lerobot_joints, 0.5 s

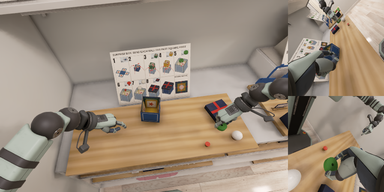R joints 127 56 48 107 45 -42 -129, 421 -214 103, 0 0 -100, -17 99 0, 26, tips 13 11 104, 12 63 105, 5 37 53, -9 36 47. L joints 138 70 53 114 54 -29 -101, 432 257 163, 0 0 -100, -42 91 0, 0, tips 28 -66 79, 24 -92 102, 4 -33 53, -8 -32 49. Torso joints 687. Base. Camera 165 133 715, 61 -4 -79, -12 -99 -5
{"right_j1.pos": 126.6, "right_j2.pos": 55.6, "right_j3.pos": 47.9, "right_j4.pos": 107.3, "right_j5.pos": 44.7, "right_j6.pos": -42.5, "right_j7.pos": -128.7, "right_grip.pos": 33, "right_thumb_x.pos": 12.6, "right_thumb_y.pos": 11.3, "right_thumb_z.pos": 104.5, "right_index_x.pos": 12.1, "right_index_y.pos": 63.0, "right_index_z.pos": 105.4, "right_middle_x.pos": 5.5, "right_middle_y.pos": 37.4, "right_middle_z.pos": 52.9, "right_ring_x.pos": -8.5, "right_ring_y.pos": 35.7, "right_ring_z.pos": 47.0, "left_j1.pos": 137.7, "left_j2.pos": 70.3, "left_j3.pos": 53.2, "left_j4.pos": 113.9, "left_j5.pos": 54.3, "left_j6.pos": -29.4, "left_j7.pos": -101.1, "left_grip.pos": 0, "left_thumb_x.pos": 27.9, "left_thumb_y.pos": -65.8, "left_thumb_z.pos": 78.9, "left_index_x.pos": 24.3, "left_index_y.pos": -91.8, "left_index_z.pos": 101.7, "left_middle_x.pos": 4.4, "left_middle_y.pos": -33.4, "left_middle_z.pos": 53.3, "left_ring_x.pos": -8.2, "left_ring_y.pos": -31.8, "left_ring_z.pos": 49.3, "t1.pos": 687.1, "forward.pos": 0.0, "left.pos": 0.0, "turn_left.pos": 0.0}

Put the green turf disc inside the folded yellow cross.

{"right_j1.pos": 127.6, "right_j2.pos": 46.9, "right_j3.pos": 59.7, "right_j4.pos": 108.6, "right_j5.pos": 40.2, "right_j6.pos": -28.8, "right_j7.pos": -90.2, "right_grip.pos": 13, "right_thumb_x.pos": 13.2, "right_thumb_y.pos": 20.9, "right_thumb_z.pos": 103.5, "right_index_x.pos": 13.6, "right_index_y.pos": 54.6, "right_index_z.pos": 104.3, "right_middle_x.pos": 5.5, "right_middle_y.pos": 36.9, "right_middle_z.pos": 53.5, "right_ring_x.pos": -8.5, "right_ring_y.pos": 35.7, "right_ring_z.pos": 46.9, "left_j1.pos": 137.6, "left_j2.pos": 70.2, "left_j3.pos": 53.2, "left_j4.pos": 113.8, "left_j5.pos": 54.3, "left_j6.pos": -29.4, "left_j7.pos": -101.1, "left_grip.pos": 0, "left_thumb_x.pos": 28.5, "left_thumb_y.pos": -66.4, "left_thumb_z.pos": 79.2, "left_index_x.pos": 24.3, "left_index_y.pos": -91.8, "left_index_z.pos": 101.7, "left_middle_x.pos": 4.4, "left_middle_y.pos": -33.4, "left_middle_z.pos": 53.2, "left_ring_x.pos": -8.4, "left_ring_y.pos": -31.6, "left_ring_z.pos": 49.8, "t1.pos": 687.0, "forward.pos": 0.0, "left.pos": 0.0, "turn_left.pos": 0.0}
